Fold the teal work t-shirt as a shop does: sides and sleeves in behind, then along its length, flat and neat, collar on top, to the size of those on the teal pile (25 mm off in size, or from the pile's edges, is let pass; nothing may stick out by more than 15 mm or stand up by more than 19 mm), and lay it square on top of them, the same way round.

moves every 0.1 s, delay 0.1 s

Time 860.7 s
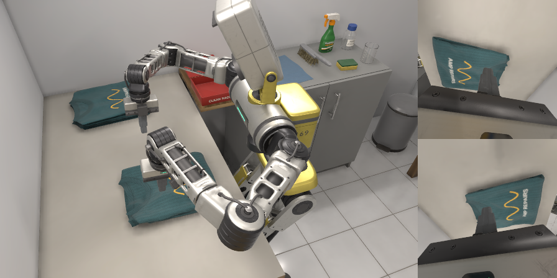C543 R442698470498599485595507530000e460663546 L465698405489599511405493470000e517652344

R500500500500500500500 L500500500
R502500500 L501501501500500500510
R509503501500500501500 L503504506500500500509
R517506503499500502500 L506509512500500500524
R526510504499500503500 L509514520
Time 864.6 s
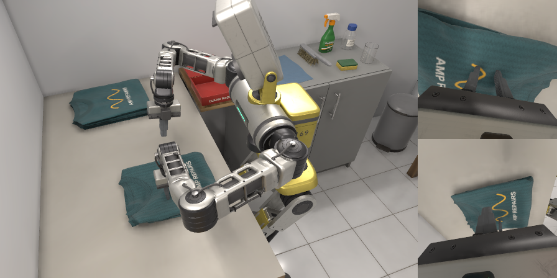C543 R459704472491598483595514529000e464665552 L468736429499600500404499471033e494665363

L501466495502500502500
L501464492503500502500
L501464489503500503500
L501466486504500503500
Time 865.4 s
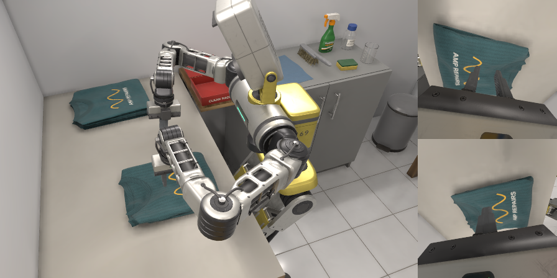C543 R459704472491598483595514529000e464665552 L469709420490599509405494470033e508654350

L501493493501501501500
hold
hold
hold
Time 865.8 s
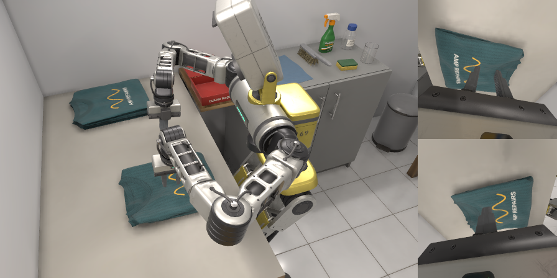C543 R459704472491598483595514529000e464665552 L470706418489599511405493471033e510653348

hold
R499502498500500500510 L501501501
R499504496501500499511 L502503502501500500504
R498507494501500498500 L505506505503500499500
R496510491501500498513 L507509507503500499506
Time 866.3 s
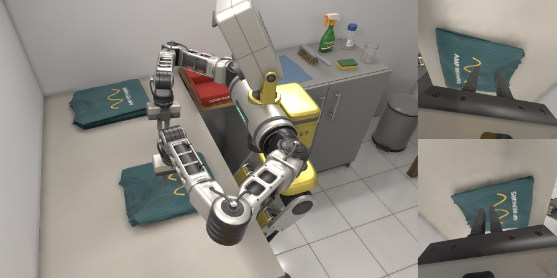C543 R458705471492598483595513529011e462666550 L470707418489599512405493471037e511654348

R495514488502500497500 L509513509504500499500
R495518486503500496513 L511517511505500499505
R494523485503500496500 L512521511505500499500
R494526485502500496508 L511524511504500499500
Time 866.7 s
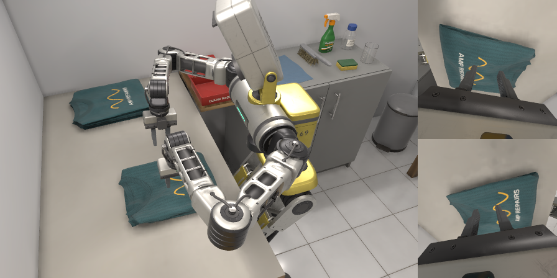C543 R456712465497599487595507530037e459669543 L475714423491598519404497471046e511659347

R495528487501500497500e495509485 L509526509504500499500
R496530489501500498504 L507527507503500500503
R497530492501501498500 L505528505502500500500e498513501
R498531495e499506496 L504528504e498512501
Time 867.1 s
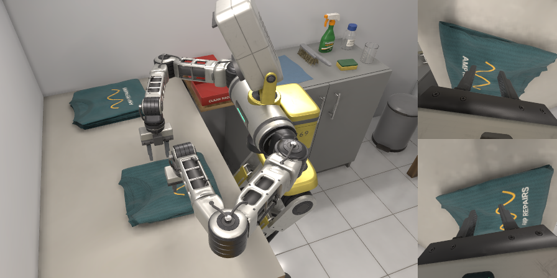C543 R454725460502599489595501530049e457674537 L479725426492597523404499470049e510666347

R499529497500500500500e501515497 L502527502501500500500e499513501
R499526499 L501524501
R499521499500500500500 L500519500
R500516500 L500515500
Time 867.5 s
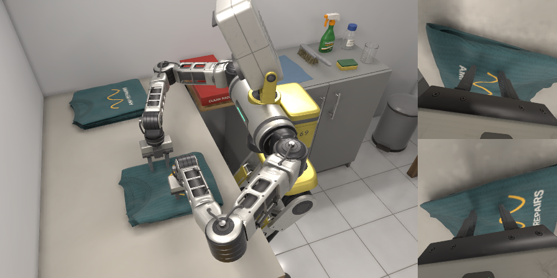C543 R453737459503599490596500529049e458680536 L480737427492597525404500471049e510671347

R501511500 L500510500
R500507500 L500506500
hold
hold
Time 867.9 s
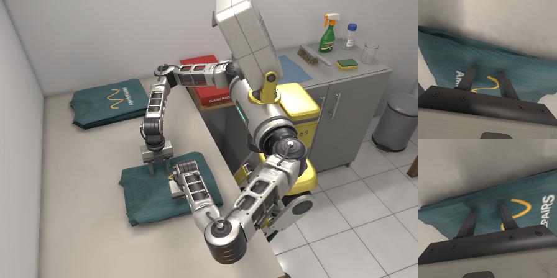C543 R453741459503599490596500529049e458682536 L479741427492597525404499471049e509673348

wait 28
R499501502 L499501501
R497501504 L497501503
R494501507 L494500507
R490501509 L491500510
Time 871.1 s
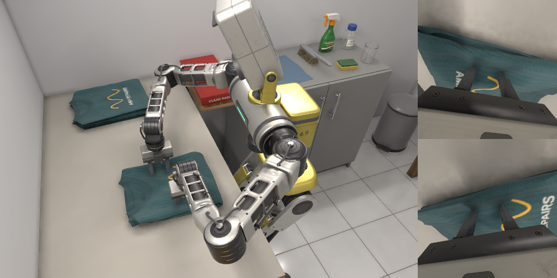C543 R453741460503599490596501529049e458681537 L479741428492597524404499471049e508673349

R488501511 L489501511
R487501513 L489501512
R487501513501499500500 L488500513500499500500
R488501513 L488500513
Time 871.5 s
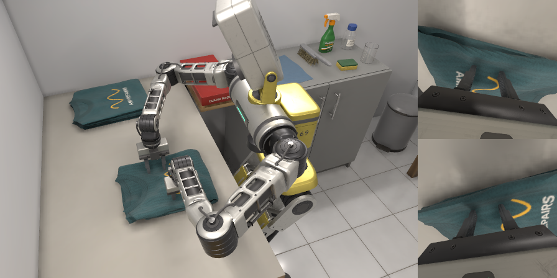C543 R448741464503599490595500530049e459681541 L474741433492597524404500470049e503674354

R488501512 L489501511
R489501511500500500500 L490501510
R492501509 L493501507
R495501506 L496501505
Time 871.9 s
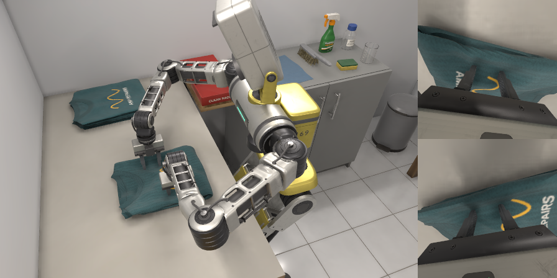C543 R443741469503599490595500531049e461680544 L470741438492597524405500470049e499674358

hold
hold
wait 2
R498501502 L499500501
R497501503 L498500502
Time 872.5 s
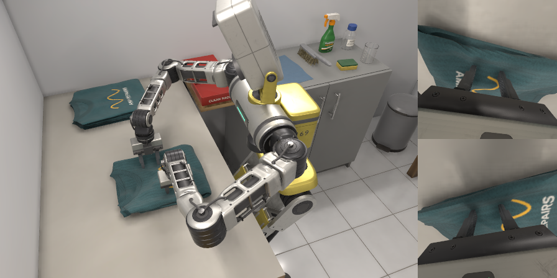C543 R442741470503599490595500531049e461680544 L469740439492597524405499470049e498674359

R496501505 L496501504
R494501507 L494501506
R492501508 L492501508e493497508
R490501510 L491500509
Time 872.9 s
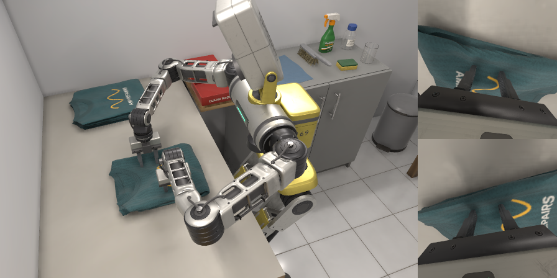C543 R440741472503599490595500531049e461680546 L467741441492597524405500470049e496674361

R488501512500499500500 L489500511500499500500
R486501514 L488501513
R485501516 L486501515
R483501517 L484501517
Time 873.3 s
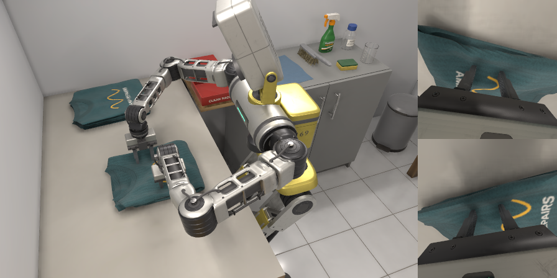C543 R435741478503599490595500532049e463680549 L461740447492597524405500469049e492674367

R483501518e503496507 L484501518501499500500
R483501518e503495507 L484501517
R482501518 L483500517
R482501519500499500500 L483500518
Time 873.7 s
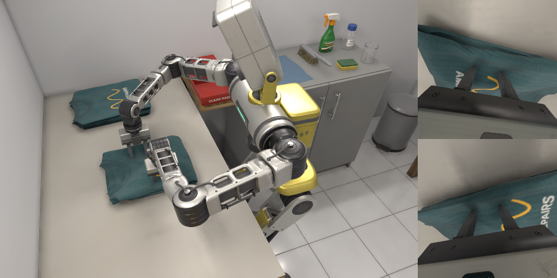C543 R427741485503599490595500532049e464678551 L454740454492597525405500468049e488675376

R482501519 L484501518
R482501518 L484501517500499500500
R482501518 L483501517
R483501518501500500500 L483501517
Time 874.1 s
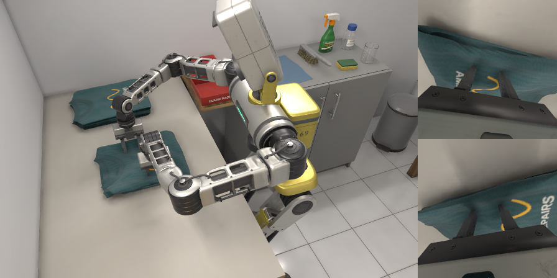C543 R420741493503599489595500533049e465678553 L447740462492597524406500467049e484677385

R483501518501499500500 L484501517
R482501518 L484501517500499500500
R483501518 L483500518
R483501517 L484500517e496498524
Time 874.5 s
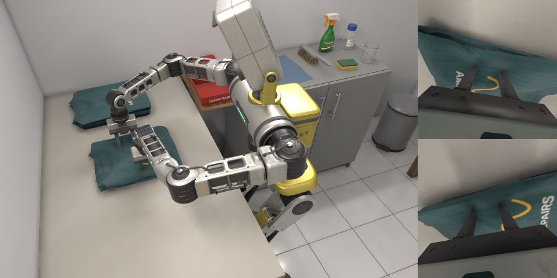C543 R413741500504599490594500534049e465678553 L440740470492597524406500466049e482678396

R484501516 L485501516
R486501514 L486501514
R488501512500499501500 L489501512500499501500
R490501510 L490501510
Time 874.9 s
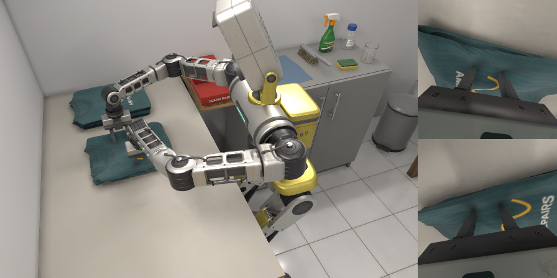C543 R407741506503599490594500534049e464678552 L434741476491597524406500466049e481678405

R492501508 L492501508
R493501506 L494501506
R495501504 L496501504
R497501503 L498501503
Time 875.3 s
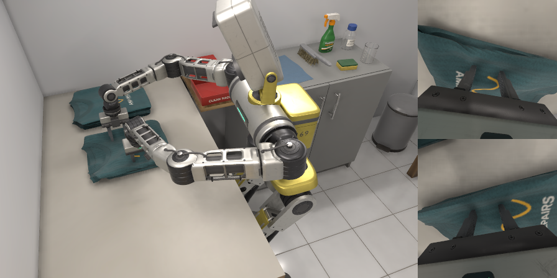C543 R404741509503599490594501534049e464678551 L432741479491597524406499466049e482678410

hold
L499501501
hold
hold
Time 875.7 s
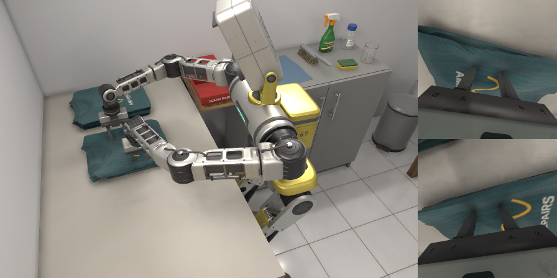C543 R404741509503599490594501534049e464678551 L431741479491597524406499466049e482678411

R500498500 L500497500
R500493501e499492501 L500492500
R499485501e500490502 L500485499
R499478500 L500478497
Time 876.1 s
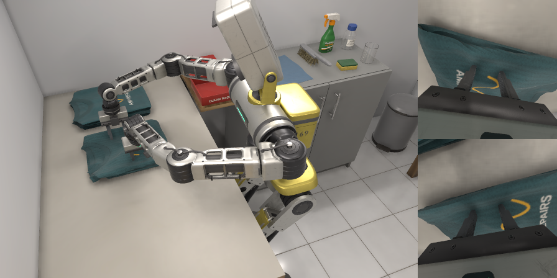C543 R403738510503599490594501534049e464676551 L431737479491597524406499466049e481676410

R499472500 L501472495
R498468501 L501469493
R498466502 L502468491
R498467503 L502469490e499482488
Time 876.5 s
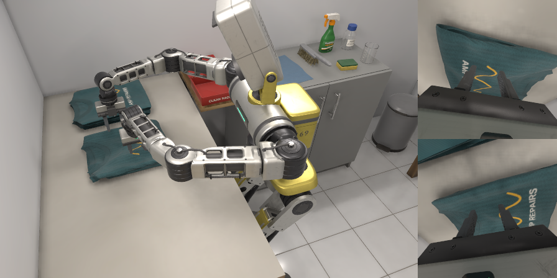C543 R403725510503599490594501534049e463671552 L432724476490597524406499466049e481670405

R497471503 L502472490e500483490
R497476502 L502477491e500486492
R498484501 L501485493
R499490501 L500491496
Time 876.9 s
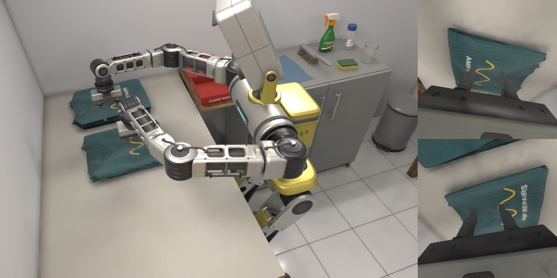C543 R402714511503599490594501534049e463667551 L433714472490597524406499466049e481663401

L500496499
hold
hold
hold
R500500498500499500500 L500500498
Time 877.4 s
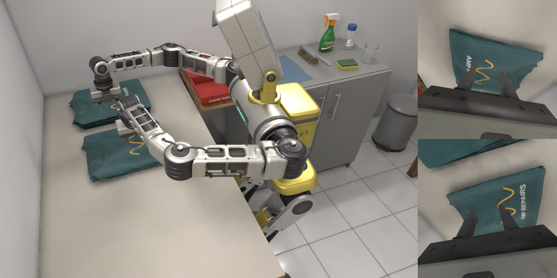C543 R402713511503599490594501534049e463666551 L433712472491597524406499466049e481663401

R501500496500498501500 L500500496499501500500
R503500493500496502500 L499500492498502500500
R504500490501495503500 L498500488497503500500
R505500485501493504500 L497500484496504501500
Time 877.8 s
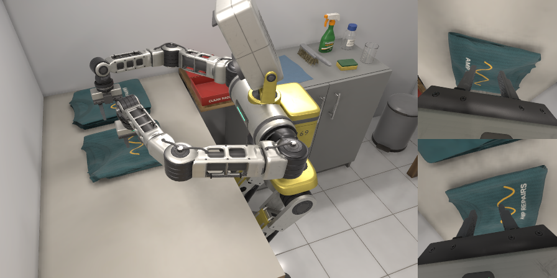C543 R403713508501600491592503539049e463666551 L432712468491597522405499468049e481663399

R506501481501490505500 L497500481494505501500
R507501478501488506500 L497500477493506501500
R508500474501487507500 L496500473493506501500
R509500471501486508500 L496500470492507502500
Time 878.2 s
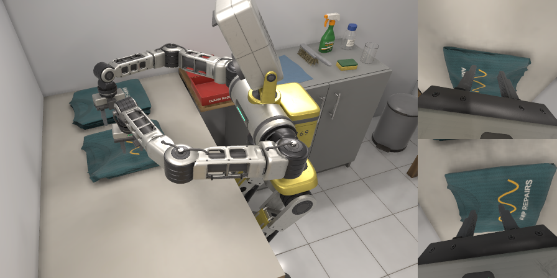C543 R405713499493599492583510555049e463667551 L431712458491599513403494477049e482661396

R510501470501485508500e497498497 L496500468491508502500
R510501470501484508500e498497495 L496500468491508501500
R510501469501484508500 L495500468491508501500e504493488
R510501469501484509500 L495500468491508502500e504491488
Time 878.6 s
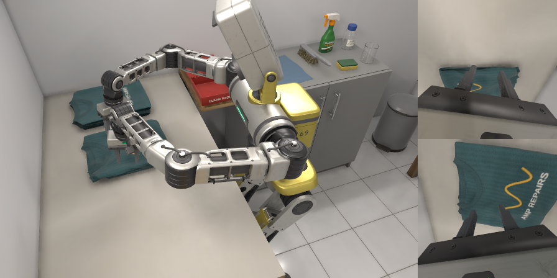C543 R410713485482598491566518573049e461666548 L429713444489599501401489490049e483659390

R510501469501484509500 L495500468491508502500
R510501469501484508500 L496500468491507502500
R510501469501484508500 L496500468491507502500
R510501469501485508500 L496500467491508501500
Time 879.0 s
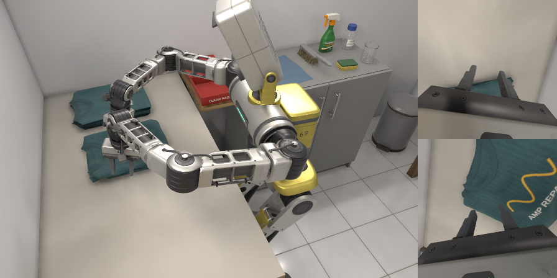C543 R414714471472595487543524587049e459667544 L426712430485598489401486504049e485657384

R510501470501485508500 L495500467491508501500
R510500469501484509500 L495500468491508502500
R510500469501484509500 L495500468491508502500
R510500469501485509500e495497484 L495500468491508502500e506493488
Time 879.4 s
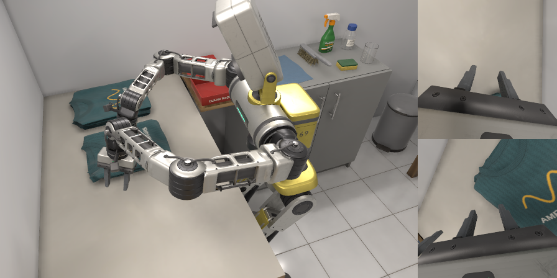C543 R419714457464591481517526595049e457668537 L424712415481596478403485518049e487656378

R510501469502484508500 L496500468491508502500
R510500469501484508500 L496499468491507502500
R510501469501484509500 L495500468491508501500
R510501470501484509500 L495500468491508501500
